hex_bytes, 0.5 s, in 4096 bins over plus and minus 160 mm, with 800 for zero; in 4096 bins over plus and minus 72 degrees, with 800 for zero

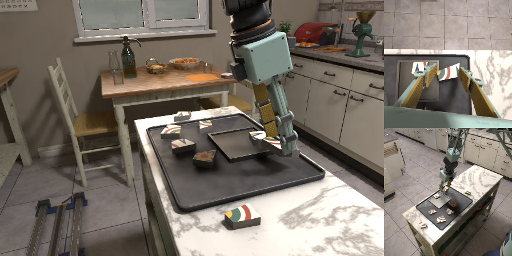R 199 288 587, 31 95 3, 17 -2 -99, 75. Camera 365, -1 40 91, 100 4 0

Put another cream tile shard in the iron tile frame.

7D3725808682819B629B7
